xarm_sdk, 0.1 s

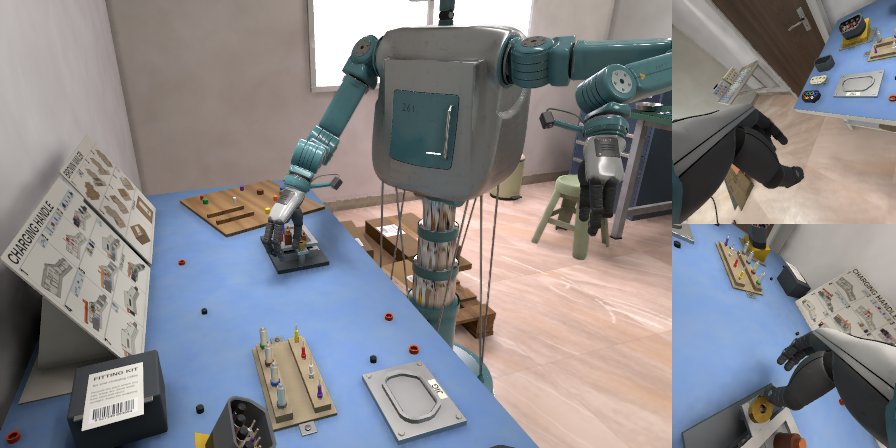R 540 -85 72, 0 0 -100, 100 8 0, 39, tips 19 23 123, 24 77 125, 6 78 126. L 379 499 247, 0 0 -100, -87 -50 0, 26, tips 15 -18 124, 15 -75 125, 7 -43 74. Base. Camera 1182 685 554, -67 -63 -39, -68 73 -2
right.set_servo_cartesian([539.7, -85.2, 71.9, 179.8, 0.1, 94.6])
right.set_gripper_position(344)
right.move_thumb(18.8, 23.5, 123.4)
right.move_index(23.6, 77.0, 125.1)
right.move_middle(6.2, 77.5, 125.6)
left.set_servo_cartesian([378.9, 498.7, 247.2, 180.0, -0.1, -60.1])
left.set_gripper_position(232)
left.move_thumb(14.7, -18.1, 124.2)
left.move_index(14.9, -75.1, 125.3)
left.move_middle(6.6, -43.3, 74.4)
base.move(0.0, 0.0, 0.0)

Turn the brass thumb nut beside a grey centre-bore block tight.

right.set_servo_cartesian([528.5, -96.6, 68.9, 180.0, 0.2, 94.8])
right.set_gripper_position(391)
right.move_thumb(11.7, 17.8, 124.0)
right.move_index(23.6, 76.9, 125.0)
right.move_middle(6.1, 77.7, 125.6)
left.set_servo_cartesian([378.4, 498.4, 247.5, 180.0, -0.1, -60.1])
left.move_thumb(14.8, -18.0, 124.2)
left.move_middle(6.6, -43.4, 74.1)
base.move(-0.1, 0.0, 0.0)
